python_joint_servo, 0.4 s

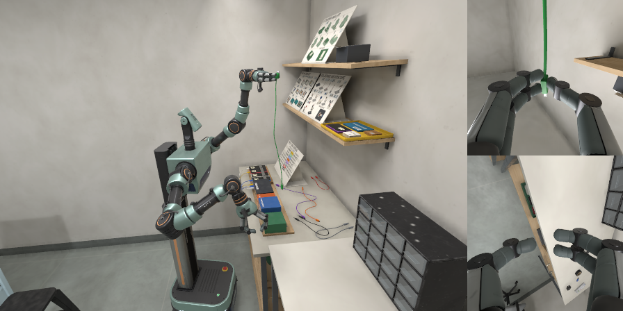R joints 27 74 109 70 -98 17, 508 -494 1129, 44 -9 -89, 90 3 44, 21, tips 0 -20 130, 12 19 131, -12 18 130. L joints 120 -15 47 35 -77 -92, 578 -74 1722, 69 -72 -3, 72 69 0, 3, tips 0 10 145, 12 -10 146, -12 -10 147. Torso joints 701. Base. Camera 604 -1336 1800, -19 91 -35, 98 18 -8
right.servo_j([0.466, 1.285, 1.911, 1.217, -1.702, 0.288])
right.gripper.move(0.021)
right.move_thumb(0.000, -0.020, 0.130)
right.move_index(0.012, 0.019, 0.131)
right.move_middle(-0.012, 0.018, 0.130)
left.servo_j([2.101, -0.254, 0.824, 0.607, -1.339, -1.600])
left.gripper.move(0.003)
left.move_thumb(0.000, 0.010, 0.145)
left.move_index(0.012, -0.010, 0.146)
left.move_middle(-0.012, -0.010, 0.147)
torso.move(0.701)
base.move(0.000, 0.000, 0.000)

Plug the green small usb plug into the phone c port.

right.servo_j([0.463, 1.289, 1.911, 1.220, -1.698, 0.289])
right.move_middle(-0.012, 0.019, 0.130)
left.gripper.move(0.000)
left.move_thumb(0.000, -0.004, 0.139)
left.move_index(0.012, 0.000, 0.142)
left.move_middle(-0.012, 0.002, 0.142)
base.move(-0.006, 0.010, 0.038)
